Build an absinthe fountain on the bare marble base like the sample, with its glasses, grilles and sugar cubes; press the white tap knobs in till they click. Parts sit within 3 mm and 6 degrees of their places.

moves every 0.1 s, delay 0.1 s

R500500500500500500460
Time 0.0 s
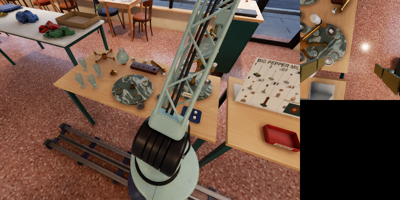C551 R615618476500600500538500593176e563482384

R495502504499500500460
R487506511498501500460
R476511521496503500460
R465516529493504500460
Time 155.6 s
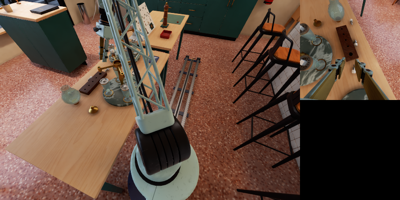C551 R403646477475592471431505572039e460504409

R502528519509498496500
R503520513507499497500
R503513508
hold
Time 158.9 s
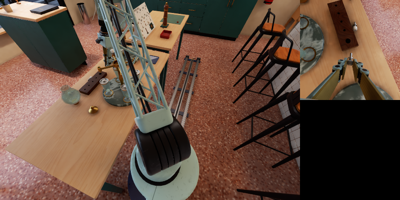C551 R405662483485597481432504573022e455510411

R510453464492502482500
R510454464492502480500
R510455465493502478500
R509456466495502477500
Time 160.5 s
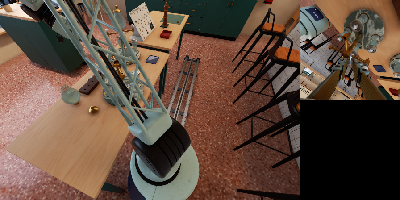C551 R428601425578563500471535589022e430476360

R533498458517495488500
R535502458517495490500
R535504459516495493500
R533504461514495494500
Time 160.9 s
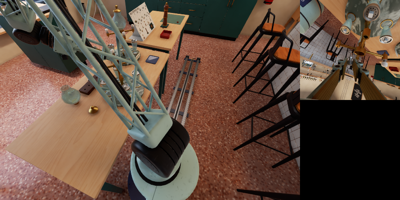C551 R441599408586546523467516593022e429469344

R528506467511496496500
R522508474508498498500
R514509484504500499500
R507508491502501500500
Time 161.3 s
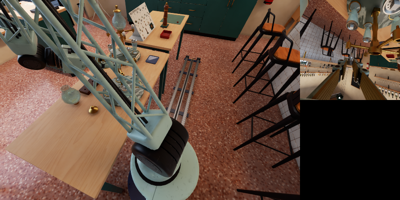C551 R453602395586535538459501591022e427467335

R502506497
hold
hold
hold
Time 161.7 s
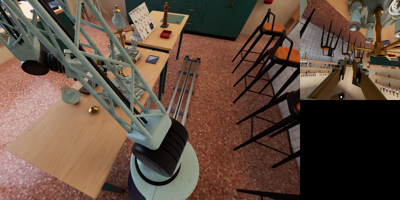C551 R455604393586534538460500592022e425468335

hold
R500502500
R500504499
R500506499499500501500
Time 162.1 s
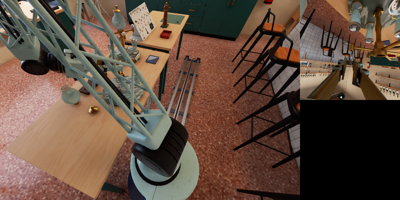C551 R455604393586535538460500592022e425468335

R500506499
R500505500
R500505500
R500506500
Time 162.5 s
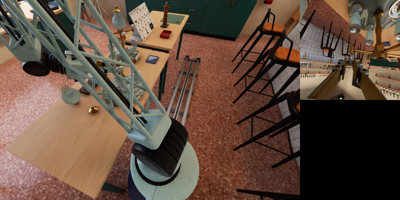C551 R455606392586536537460500592022e424468336

R500506500
R500506500
R500506500
R500505500
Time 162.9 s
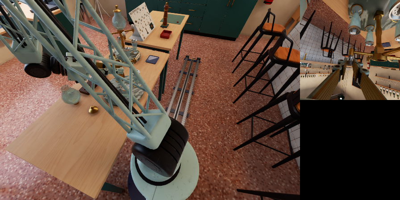C551 R455609392586536537460500592022e422470337

R500505500
R500505499501500501500
R500505499503500502500
R500505499504500502500
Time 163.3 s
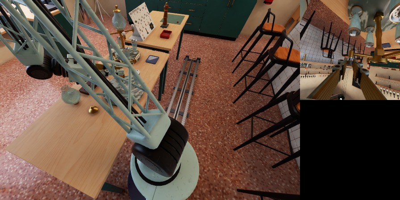C551 R455611392586536537460499592022e421471338

R501506499504500502500
R501507499503500502500
R500508500502500502500
R500509501502499503500
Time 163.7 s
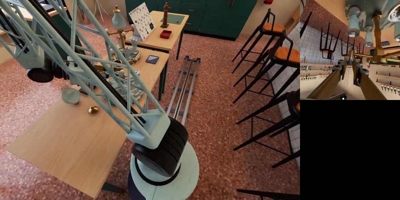C551 R455612391585535539460493592022e419472337

R500510502502499503500
R500510502
hold
R498508503500500503500
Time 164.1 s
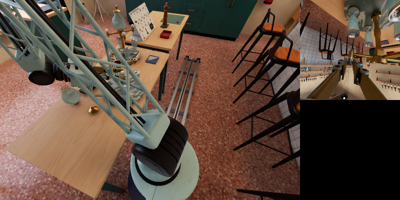C551 R456614391585534541460490591022e418473337

hold
hold
R499506504
R499504504498499502500
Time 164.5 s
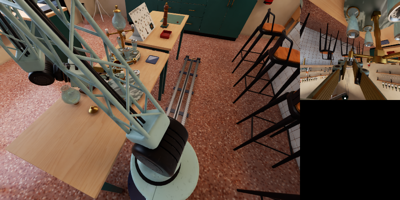C551 R456614391585534540461490591022e417474337

R499501505497499501500
R498498505496499501500
R498495505495499500500
R499494504494499499500
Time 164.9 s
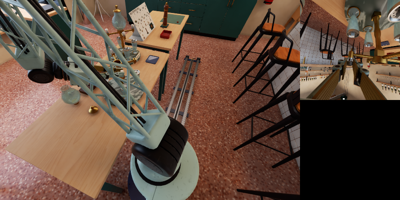C551 R455613391585535539461493592022e419473337

R499494503495500498500
R499495502497500498517
hold
hold
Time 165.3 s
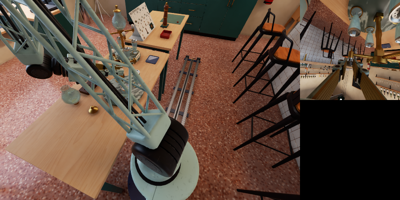C551 R455611393586536537460501592022e421471338

hold
hold
hold
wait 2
R500491500
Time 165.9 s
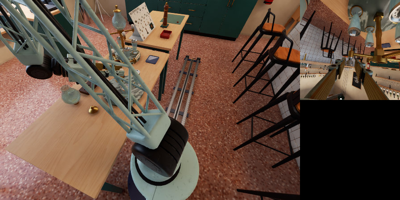C551 R455611392586536537460500592039e421471338

R500481500
R496475501500501502500
R490478504500502503523
R475484510500505504500
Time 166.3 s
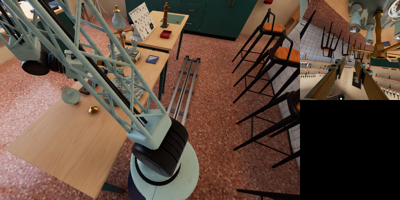C551 R454605393585537537460500592039e426467335

R461491516500507506500
R451496521499509509500
R449498522499510511500
R448501524500511513500
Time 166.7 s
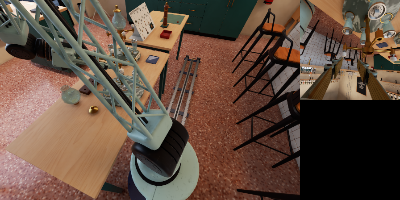C551 R441599398585545528469498595062e428466336

R449504524501512514500
R453509525501513515500
R456516526501512516500
R458522527502512517500
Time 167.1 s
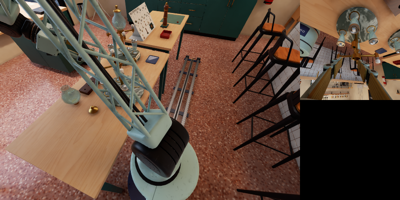C551 R420600407578561513488494599062e426471344

R461526526502513518500
R464530527503513519500
R466532528503513519500
R468533527504513519500
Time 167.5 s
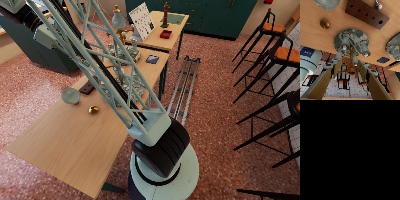C551 R404610418564577501509492599062e424478355

R469536528504513519500
R472537528505513520500
R473539528505513520500
R473540528505513519500
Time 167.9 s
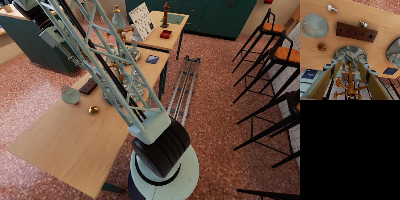C551 R391624429544590494529492595062e425483365

R473541528505513519500
R475542528506512518500
R476542528506511517500
R476542528506510515500
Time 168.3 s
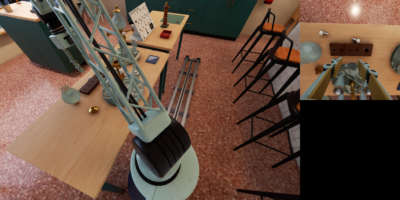C551 R381640440522597493548495588062e427489374

R478540527506509513500
R482534522505507511500
R485528517504505509500
R490519512503503506500
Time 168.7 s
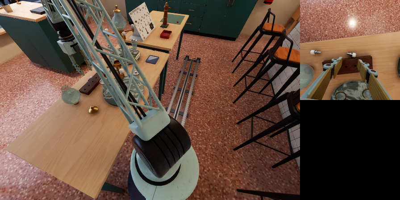C551 R372655450506600497559499581062e426497382

R494512508502502504500
R497506504
hold
R500501500
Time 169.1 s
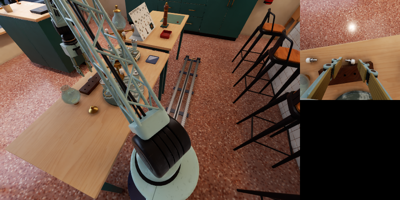C551 R368661454501600499561500579062e425500385

hold
R500501500501500500504
R500504500500495500500
R501508499500489500500
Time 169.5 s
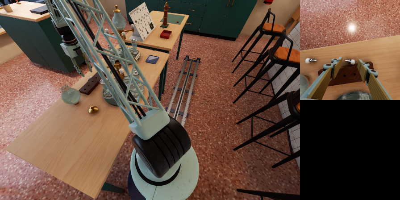C551 R369661454500600500561500579063e426500385

R502511499500485500500
R501510498500483501500
R501512498500485501500
R501516498500489500500
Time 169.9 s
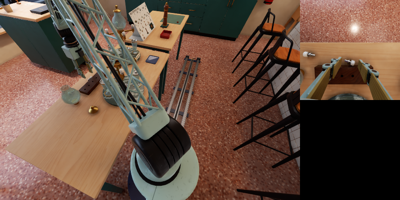C551 R369664453500600500545500589066e425501386

R501520499500494500500
R500521500
R501517500
R500511500
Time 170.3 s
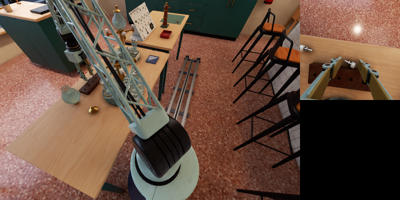C551 R369672453500600500535500594066e423505388

R500505500
hold
hold
R500500500500500500477
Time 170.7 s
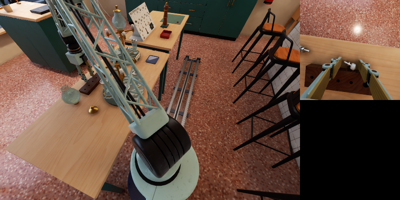C551 R369675453500600500536500593066e422507389

hold
hold
hold
hold
hold
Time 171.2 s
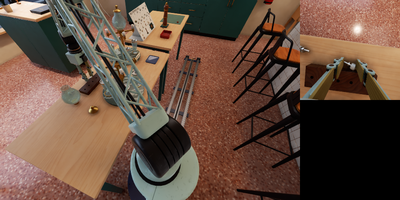C551 R369675453500600500536500593048e422507389

hold
R500500500500500500494
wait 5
R495497502
R490495504
R486497505
R486501506
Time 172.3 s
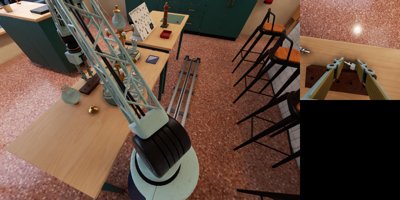C551 R367674454500600500536501593047e422507389

R488503505
R491503503501500501512
R496503501
hold
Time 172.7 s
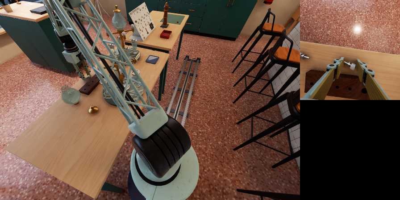C551 R363675455500600499536500593047e419511389

hold
hold
hold
hold
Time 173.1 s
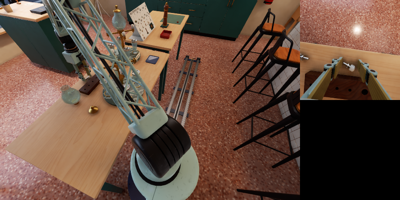C551 R362675456500600500536500593060e419511389

hold
hold
R500499500
R500491500
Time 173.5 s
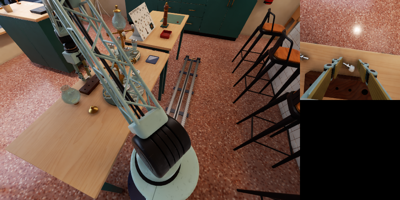C551 R362675456499600500536500593060e419510389

R500482500
R500479500500495500500
R500482500500489499500
R500486500500480499500
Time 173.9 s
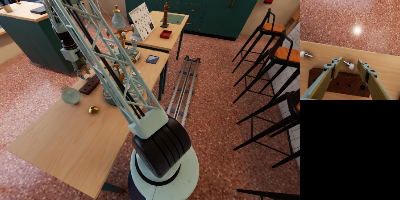C551 R362668456499600500531500595060e421507388

R500488500500472500500
R501490500499467500500
R502491500499466500472
R503491501500465500500
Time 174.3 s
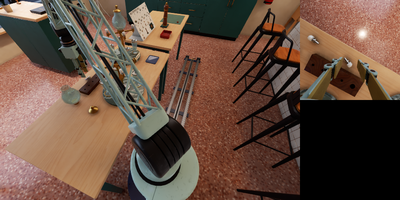C551 R363664455500600500492500600060e422504386

R505492501500465500500
R507494501500467500500
R508497501500471500500
R508499501500476500500
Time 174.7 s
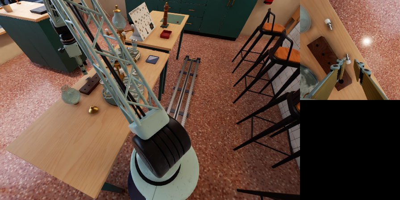C551 R365661456500600500446500584032e424502386

R507501501500481499500
R505502501500487499500
R503502501500492500500
R502501501500496500500
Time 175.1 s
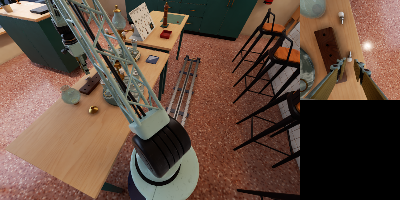C551 R367661456500600500427500569032e425501386

R501500500
hold
hold
R499509498
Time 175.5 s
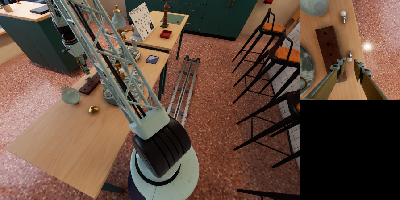C551 R368661456500600500426500567032e425501386

R499517496
R499524496
R500523499
R500520500
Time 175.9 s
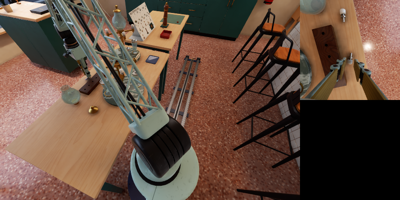C551 R367668455500600500426500567032e423504387

R501516500
R500511500
R500509500
hold
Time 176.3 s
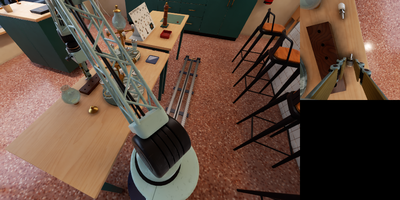C551 R367674455500600500426500567032e422508389

hold
hold
R500500500500500500478
hold
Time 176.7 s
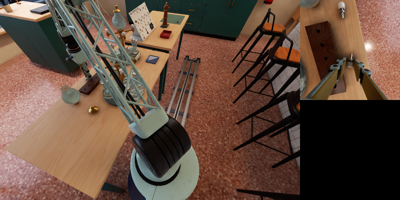C551 R367675455500600500426500567032e422509390

hold
hold
hold
hold
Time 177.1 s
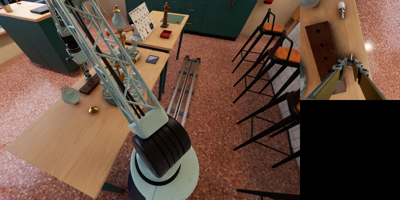C551 R367675455500600500426500567022e421509390

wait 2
R500491500
R501479499
R505465495499501496500
R510459491497501491500
R515456486496502484500
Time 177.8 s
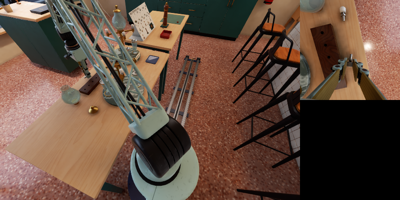C551 R368668454501600500426501567022e423504387

R519454482496502480500
R520455480497502477500
R520456481499502475500
R519458481502502473500
